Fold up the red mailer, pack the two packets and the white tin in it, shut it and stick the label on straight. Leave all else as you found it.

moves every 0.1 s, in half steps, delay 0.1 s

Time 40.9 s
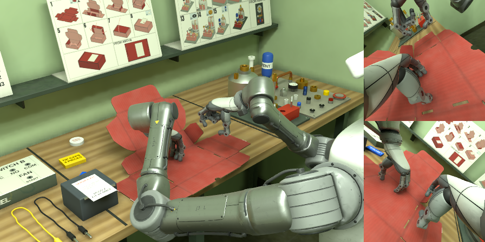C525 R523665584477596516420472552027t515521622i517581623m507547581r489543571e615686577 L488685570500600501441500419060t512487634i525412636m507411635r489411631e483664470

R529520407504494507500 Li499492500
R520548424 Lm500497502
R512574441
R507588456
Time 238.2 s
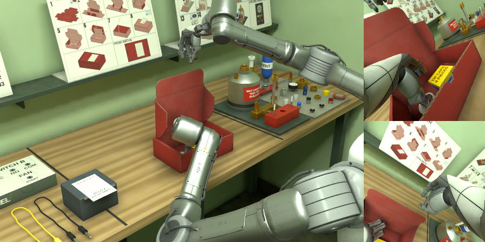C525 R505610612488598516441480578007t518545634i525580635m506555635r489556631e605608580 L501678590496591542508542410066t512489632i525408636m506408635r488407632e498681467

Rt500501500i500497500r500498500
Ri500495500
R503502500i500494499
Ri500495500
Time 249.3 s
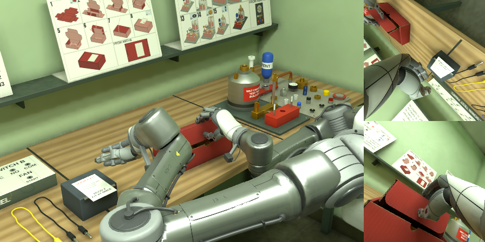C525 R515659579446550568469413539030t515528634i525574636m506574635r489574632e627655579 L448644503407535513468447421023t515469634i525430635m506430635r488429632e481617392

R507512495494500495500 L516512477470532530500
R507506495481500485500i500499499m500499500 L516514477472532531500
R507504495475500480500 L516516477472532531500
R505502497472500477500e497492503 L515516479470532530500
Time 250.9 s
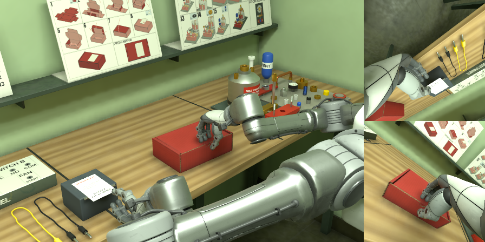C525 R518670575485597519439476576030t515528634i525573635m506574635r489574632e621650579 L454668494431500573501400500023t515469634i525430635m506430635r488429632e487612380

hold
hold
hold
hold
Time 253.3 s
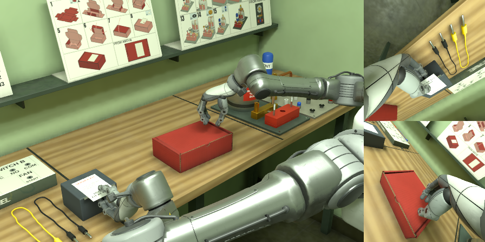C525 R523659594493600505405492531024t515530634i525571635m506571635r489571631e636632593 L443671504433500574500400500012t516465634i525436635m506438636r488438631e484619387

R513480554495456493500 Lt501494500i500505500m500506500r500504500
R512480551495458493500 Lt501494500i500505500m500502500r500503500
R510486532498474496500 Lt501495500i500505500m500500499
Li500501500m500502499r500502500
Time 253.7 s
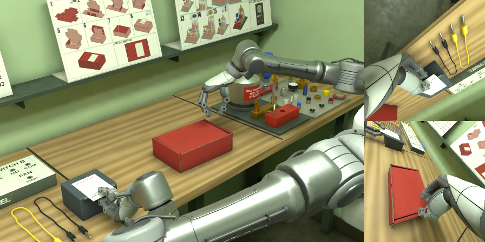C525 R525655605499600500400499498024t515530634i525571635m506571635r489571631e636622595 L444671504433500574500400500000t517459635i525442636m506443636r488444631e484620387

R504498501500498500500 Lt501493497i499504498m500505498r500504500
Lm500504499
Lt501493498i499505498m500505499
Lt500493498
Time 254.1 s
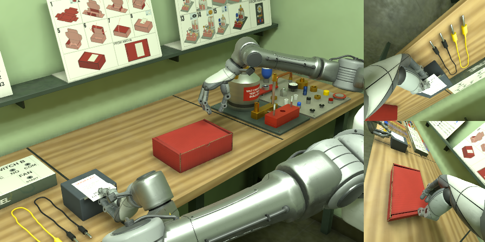C525 R526655607500600500400500493024t515530634i525571635m506571635r489571631e636621595 L444671504433500574500400500000t517457634i525443635m506443636r488448632e484619387

R500498500 L503496500t500493498
R482498500500486500500 L513494487t500493498
R460496498500470500500 L526490475
R450494498500462500500 L538484459t500494498i498508497m500507497
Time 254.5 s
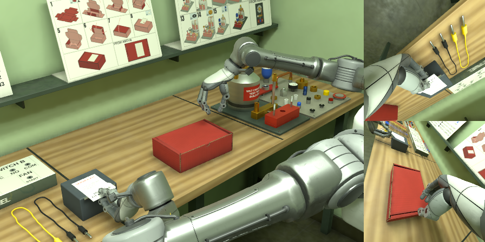C525 R524655607500600500401500489024t515530634i525571635m506571635r489571631e633620594 L444670504433500574500400500000t518456634i525442636m507442637r488448632e484619386

R450490498502462501500 L546474450t500493497m500507496
R449492500502462501500 L548464451t500491497
R450496501500464500500 L550460458t501490497
R468498498500476500500 L547462484t501488496i499508497
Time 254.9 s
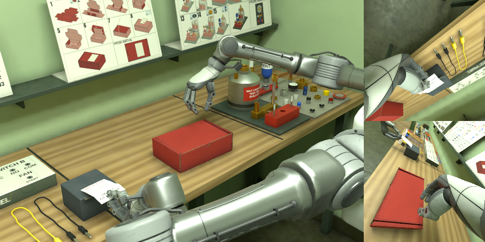C525 R512654607500600500408500461024t515530634i525571635m506571635r489571631e614615587 L453665494433500574500400500000t517456634i525444636m507444636r488448632e487609379

L540470517498502499500t501488496m499506497
L533476558t501487495i498509496m499507496
R506498502 L530484586498502499500t501486495
L529488601497502497500t501485494i497510496m499508496
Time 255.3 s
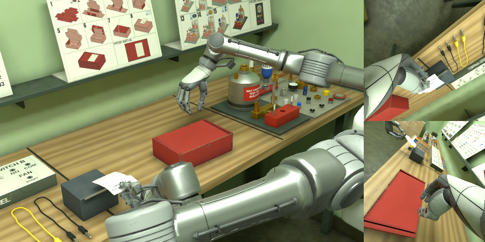C525 R508654607500600499412500452024t515530634i525571635m506571635r489571631e605611581 L461659497433501575500400501000t518456634i525444635m507444636r488448632e486608381

L529488601497502497500t501484494
L530486599497502497500t501483493i498512495
L529484598497502497500t502482493m499509495
L530486599498504496500t502481493i498513495
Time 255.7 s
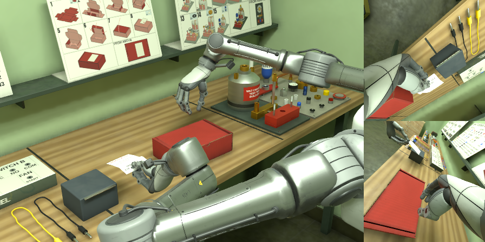C525 R507654607500600500412500452024t515530634i525571635m506571635r489571631e605611581 L467657519435504576498400503000t518455634i525444636m507444636r488448632e478625402

L529488598498504496500t502481492i497512495
L531488595497502497500t502481492
L535488593497502497500t502481492m498510495
L546492589497502497500t502481493
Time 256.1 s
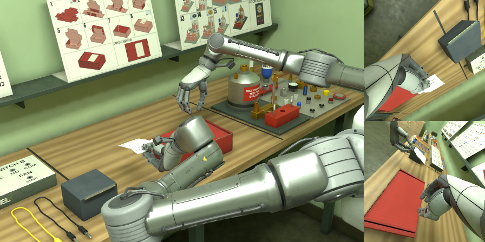C525 R507654607500600500412500452024t515530634i525571635m506571635r489571631e605611581 L473655541436507577496400506000t518455634i526444636m508444636r488448632e476632427

L557496582495502496500t502481493
L568502575494500495500t502481493
L575506569494500495500t502481492e529522604
L579506567494500495500t502481492
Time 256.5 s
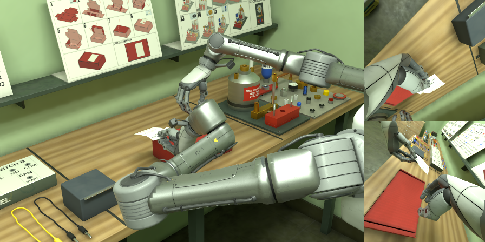C525 R508654607500600500412500452024t515530634i525571635m506571635r489571631e605611581 L484655559437512577493401509000t518455634i525444636m507444636r488448632e479635450

L579506567494500492500t502481492
L579506567492500494500t502482492
L581508566494500495500t502482492
L581506566494500495500t502482493
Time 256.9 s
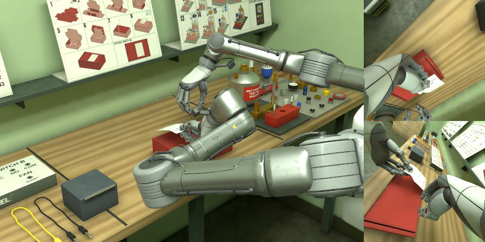C525 R508654607500600500412500452024t515530634i525571635m506571635r489571631e605611581 L501657574438519576488402515000t518455634i525444636m507444636r488448632e487638472

L578506563494500495500t502481493
L550504540495502496500t502481493
L520500514500502497500t502481492
Lt502481492m499510494
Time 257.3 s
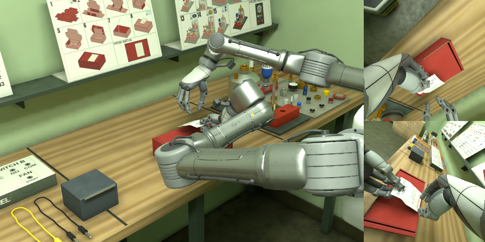C525 R508654607500600499412500452024t515530634i525571635m506571635r489571631e605611581 L516659587438524575486403519000t518455634i525444635m507444636r488448632e497637488

Lt502481492
Lt502482492
Lt502481493
L500498497t502481493
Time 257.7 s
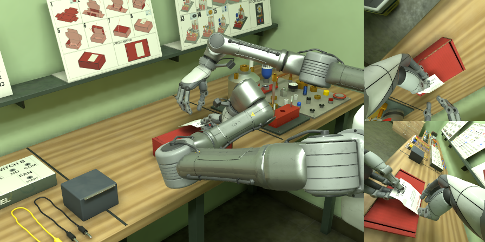C525 R508654607500600500412500452024t515530634i525571635m506571635r489571631e605611581 L516659587439524575485403519000t518455634i525444635m506444636r488448632e497637488

Lt502481493
Lt502481492
Lt501481492
Lt501481492
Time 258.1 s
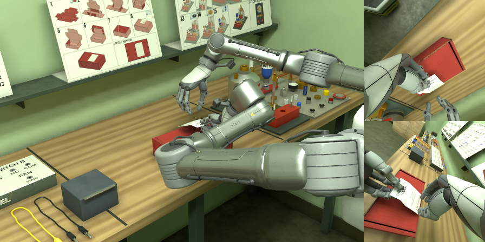C525 R508654607500600500412500452024t515530634i525571635m506571635r489571631e605611581 L516659587439524575485403519000t518455634i525444635m506444636r488448632e497637488

Lt501482493
R497508487503492503500 L498504499500498500500t501482493
R485530467508478509500 L494514501498496499500t501482493
R480548461508474512500 L492516501497496497500t501482493
R490552477505486507500 L494510501t501482493
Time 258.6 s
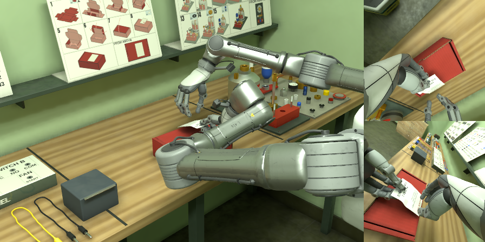C525 R506657604497600502416499445024t515530634i525571635m506571635r489571631e604614581 L515660587438525574484403519000t518455634i525444635m506444636r488448632e497638488

R499546492 L498502499t501482493
R503534497 L500498500t501482493
R504528498 Lt501482493
R504522498502500501500 L500498500t501482493
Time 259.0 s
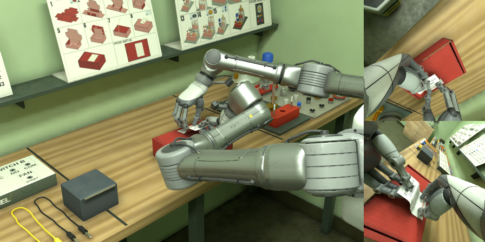C525 R504667602494600504420498440024t515530634i525571635m506571635r489571631e603620579 L514662587437526574483403520000t518455634i525444635m506444636r488448632e498638488

R503522497t500500501 L500498500t501482493
R503522497t500502500i500498500 L499498502500498500500t501481493
Rt500508499i500495499m500498500 Lt501481493
Rt501514497i499492498m500496499 L500498500500500500500t501481493
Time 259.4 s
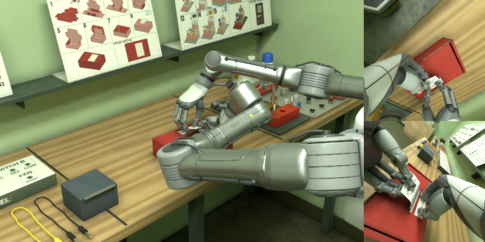C525 R504668602494600505420498440023t515531634i525570635m506571635r489571631e603620579 L514662588437526573483403520000t517456634i525444635m506444636r488448632e498638488

Rt501513497 Lt501481492
Rt499497501i500505501m500502501 Lt500489496i498506497m500506497
Ri501507502 L498496499t500499500i500501500m500501500
Rt499494502i501507502 L498494499t500501500i500499500m500499500r500499500
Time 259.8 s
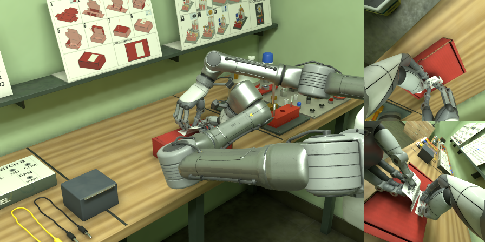C525 R505668603494600506420499440015t516535633i524564634m506568634r489571631e603620579 L514662588437526573483403520000t517456634i525444635m506444636r488448632e498638488

R501522496i501505501
Rt499496502i501505501 Lt500500499i500499499m500500499r500498500
R501500498500500500500i501505501 Lt500501500i500499500m500499500r500498500
Lt499504500i500495500m499496500r500495500
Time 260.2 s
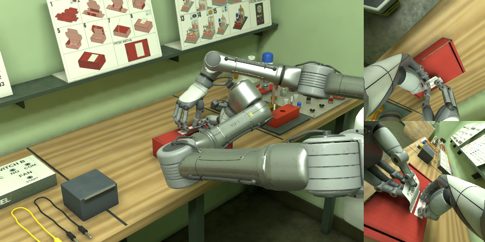C525 R504668602494600506420499440022t515531634i525570635m506570636r489571631e603620579 L514661588437526573483403520000t517458634i525443635m506442636r488447632e498638488

Rt499496501 Lt499506500i500491500m500492499r500491500
R504502498i499500500 Lt499504500i500491500m500495499r500491500
Ri499499500 Li500493500r500493500
Rt500497500i500498500 L501500498m501500500r500497500
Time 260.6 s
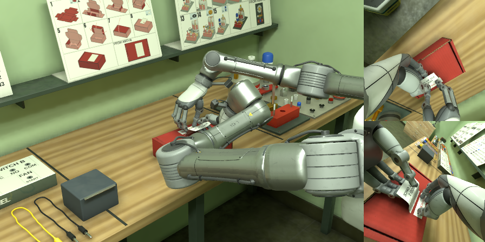C525 R504668602495600506420499440025t515530635i525573636m506570636r489571631e603620579 L514661588437526573483403520011t516463634i525436635m506436635r488438631e498638488

R504504498 Li500501500
R504516498497500500500 L501498498i500503501
R505526497496500502500 L501496498t500502500i500501500m501496500r500497500
R505528497t500498500i500499500 L501494498
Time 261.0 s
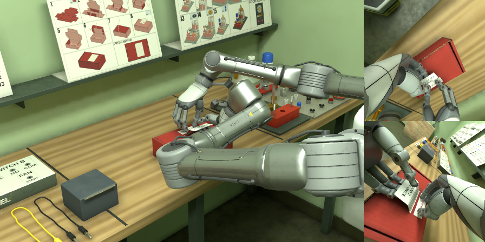C525 R504668602494600505420498440025t515530634i525571636m506570636r489571631e603620579 L514661588437526573483403520012t516463635i525434635m507436635r488435631e498638489

L500496500i500499500m500497500
Lm500498500
Rt500499501 L501498498
R507528498
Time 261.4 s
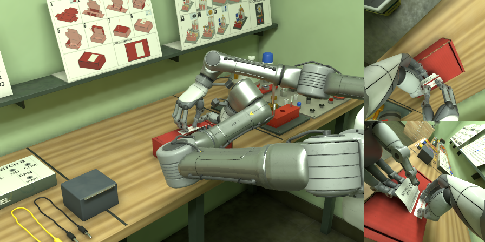C525 R504668602493600505420498440025t515529634i525571636m506571636r489571631e602620578 L514660587437526573483403520016t516465634i525433636m507433635r488432631e498637489

Rt500500501 L503500497m500500501
Ri499499499 L503500497m499501501
L503498497i499502499m499502500
L503498497
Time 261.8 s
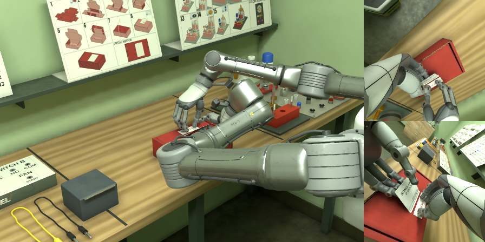C525 R504668602494600505420498440025t515530634i525571636m506571636r489571631e603620578 L515660587437526573483403520017t516465634i525432636m507432636r488432631e498638488

L504500495
Ri501500501 L504500495m500502499
Ri501501501 L504498495
hold
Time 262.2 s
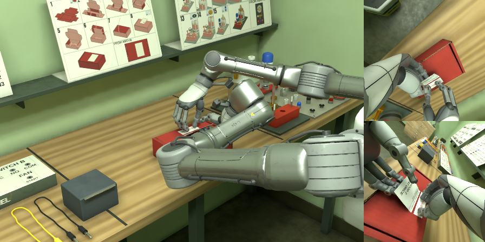C525 R504668602494600506420499440023t515531634i524570635m506571636r489571631e603620578 L515660586437526573483403520017t516465634i524433635m506432636r488432631e497638488

L503500497i500502500
L505500497m500503498
Rt500498502 L504500495
L504500495i500502499
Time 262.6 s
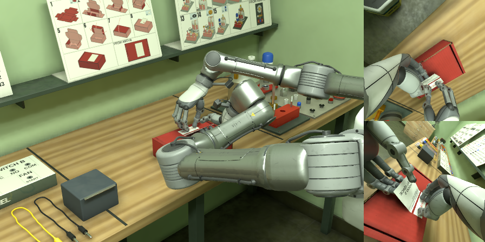C525 R504668602494600505420498440023t515531634i525569635m506571636r489571631e603620578 L516660585437526573483403520016t516465634i525433636m506433635r488432631e497638488

Ri500502501
Ri500501500 L503498497m501502499
Rt499497501
hold
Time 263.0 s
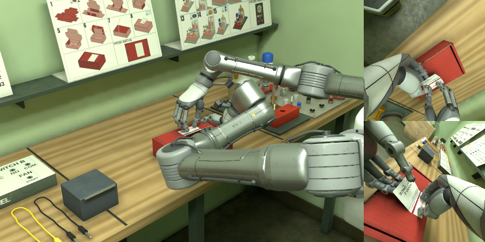C525 R504668602494600506420499440023t515532635i525571636m506571636r489571631e603620578 L516660585437526573483403519016t516465634i525434635m507434635r488432631e497638488

L500500500
Rt499496501i500499500
R503530497t499496500 L501500498m499501500
L503500497i500499500
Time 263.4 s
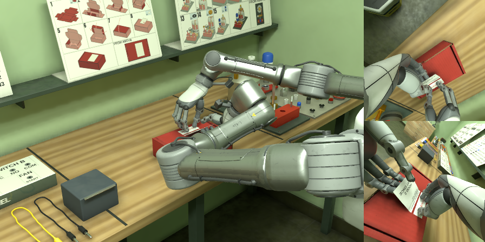C525 R504668602494600506420499440023t515531635i525571636m506571636r489571631e603620578 L516660585437526573483403519015t516465634i525434635m507434635r488432631e497638488

L503500497
Ri500501500 L503500497
L503500497
L503500497m500500499
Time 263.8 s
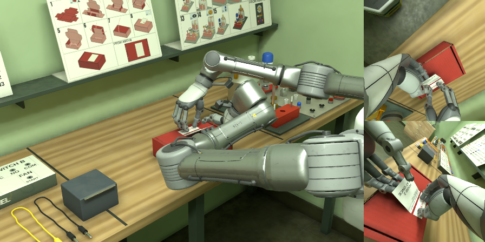C525 R504668602494600505420499440024t515530634i525570635m506571636r489571631e602620578 L517660584437526573483403520016t516465634i525433635m506434635r488432631e497638488

Lm500499501
L500502500m500499501
hold
hold
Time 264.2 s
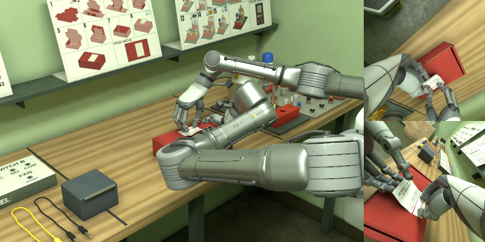C525 R504668602494600505420499440024t515530634i525570635m506571636r489571631e602620578 L517660584437526573483403520016t516465634i525433635m506433636r488432631e497638488

hold
Ri500501501
L499502502
hold
L499502502
Rt500498502i500502501
hold
Rt500499501i500503500
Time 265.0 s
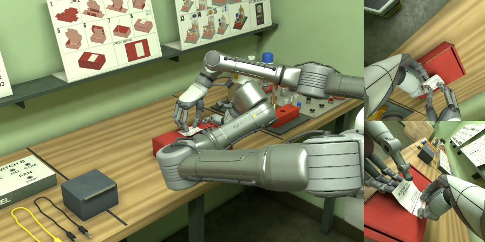C525 R504668602494600505420498440024t515530634i525570636m506571636r489571631e602620578 L517660584437526573483403520016t516465634i525433635m506433636r488432631e497639488

L498500499
L507498488
Rt499497501 L517496475t500501500i500499501m500499500r500499500
L517492463t499505500i500495501m500495500r500496500
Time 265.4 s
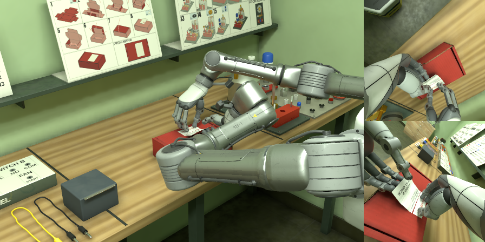C525 R504668602494600505420499440023t515531634i525571635m506571636r489571631e602620578 L518660583437526573483403520016t516465634i525433635m506433636r488432631e497639487

Ri500501500 L508490452t499508500i500492500m500492500r500492500
L477488445502500501500t498510500i500490500m500490500r500490500
L443486441503500503500
L425486437505500504500
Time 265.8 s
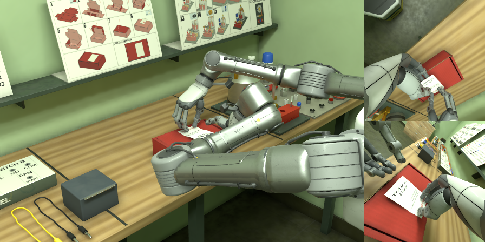C525 R504668602494600506420499440024t515531634i525572635m506571636r489571631e602620578 L518658573437525574484403519032t515473635i525425636m506425636r488424631e493639481

L422484437505500504500
Rt499497501i500499500 L421484438502498504500e458492409
L421484438502498504500
L422486437505500504500
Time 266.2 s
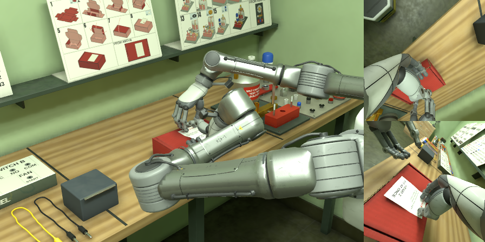C525 R504668602494600506420499440024t515531634i525572635m506571636r489571631e602620578 L502654559437521575486402516039t514477635i525422636m506422636r488421631e483637462

L427486441505500504500
L453490462
L483498489
L499500502
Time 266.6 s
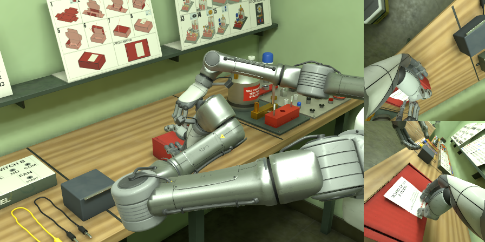C525 R504668602495600506420499440024t515530635i525571635m506571636r489571631e602620578 L487651547436518575488402513039t514477635i525422636m506422636r488421631e477633443

hold
R507528498
R512514489
R519498480t500498500
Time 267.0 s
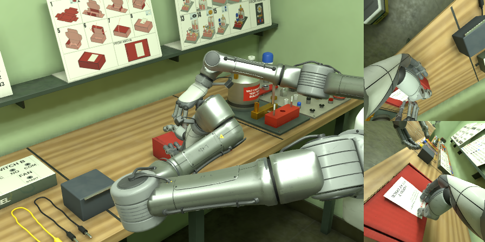C525 R504668602494600506420499440024t515530634i525571635m506571636r489571631e602620578 L487651547436518575488402513039t514477635i525422636m506422636r488421631e477633443

R531496468 L504498501
R537498461
R530508470t500501500
R514518486
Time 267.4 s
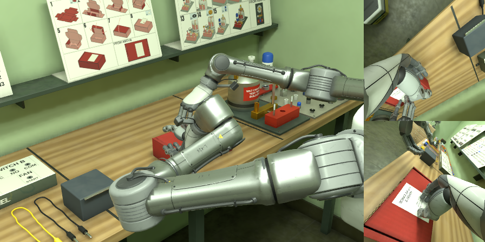C525 R509668596494600505420498440026t515529635i525571635m506571636r489571631e613625584 L487651547436518575488402514039t514477635i525422636m506422636r488421631e477633443

R504520495t500502500
R503518497
R512508489
R522496476t500503500
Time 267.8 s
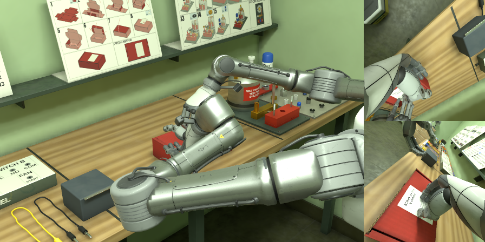C525 R510668594494600505420498440026t515529634i525571635m506571636r489571631e614627585 L487651547436518575488402513039t514477635i525422636m506422636r488421631e477633443

R529494467e536510516
R532496464
R523508475t500499500
R510520490
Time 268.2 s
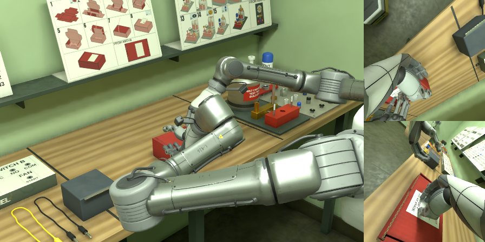C525 R515667588494600505420498440023t515532634i525571635m506571636r489571631e622629588 L487651547436518575488402514039t514477635i525422636m506422636r488421631e477633443

R505516494
R508516491
R509508492
R508494494497502500500
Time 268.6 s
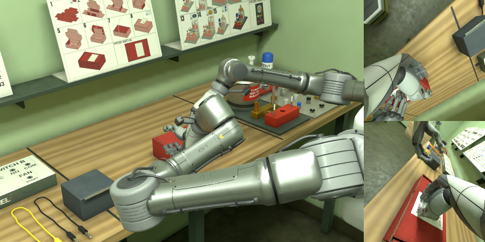C525 R516668586493600505420498440023t515531634i525571635m506571636r489571631e623630588 L487651547436518575488402513039t514477635i525422636m506422636r488421631e477633443

R510470500494516498500
R515444510491534492500t500498500i500501500m500502500r500501500
R532436524494542492500t499495500i500505500m500505500r500505500
R552444537495542496500t499492500i500508500m500508500r500508500
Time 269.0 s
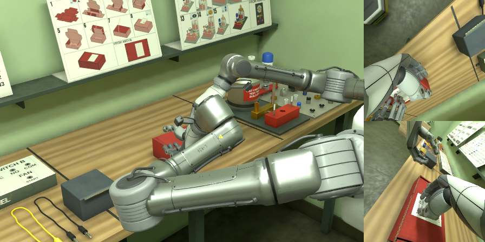C525 R518663587497600502413498450025t515530634i525571635m506571636r489572631e626628590 L487651547436518575488402514039t514477635i525422636m506422636r488421631e477633443

R571458552497540497500t498490500i500510500m500510500r500510500
R583468562498538499500t499492500i500508500m500508500r500508500
R588474563498536499500
R588474563498536499500e583486516
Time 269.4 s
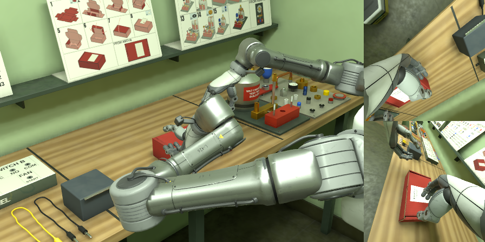C525 R532653597499600500402500479046t513520634i525582635m506582636r489582632e641624596 L487651547436518575488402514039t514477635i525422636m506422636r488421631e477633443

R586474562500536500500e581484512
R580476560500536500500e572486507
R552486537498524499500
R518494512
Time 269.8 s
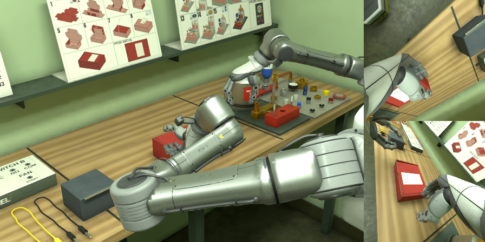C525 R551648611499600500400499507049t513518634i525584635m506584636r489584632e660622598 L487651547436518575488402514039t514477635i525422636m506422636r488421631e477633443

R500500500501500498500
hold
hold
hold
